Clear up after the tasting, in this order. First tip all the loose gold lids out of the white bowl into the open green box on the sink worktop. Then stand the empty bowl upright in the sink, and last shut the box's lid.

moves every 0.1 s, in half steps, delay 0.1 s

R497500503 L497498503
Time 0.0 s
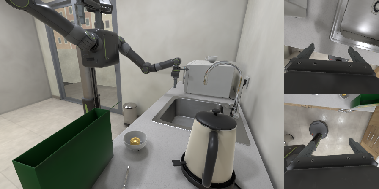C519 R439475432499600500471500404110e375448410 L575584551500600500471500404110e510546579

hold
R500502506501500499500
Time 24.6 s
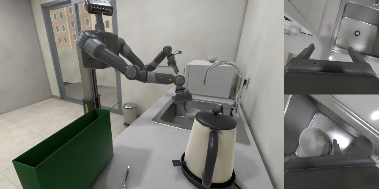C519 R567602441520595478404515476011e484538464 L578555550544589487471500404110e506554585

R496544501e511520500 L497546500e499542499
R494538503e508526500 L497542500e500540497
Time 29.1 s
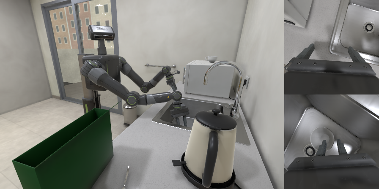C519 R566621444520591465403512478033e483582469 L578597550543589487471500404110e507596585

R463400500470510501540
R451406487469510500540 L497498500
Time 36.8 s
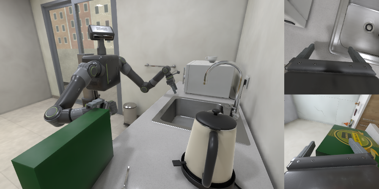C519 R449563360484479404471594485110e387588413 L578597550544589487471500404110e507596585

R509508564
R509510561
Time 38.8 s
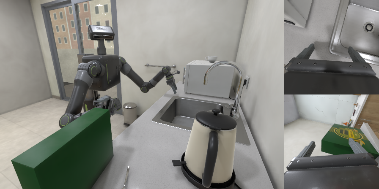C519 R452566376484479404471594485110e393604426 L578597550544589487471500404110e507596585

done
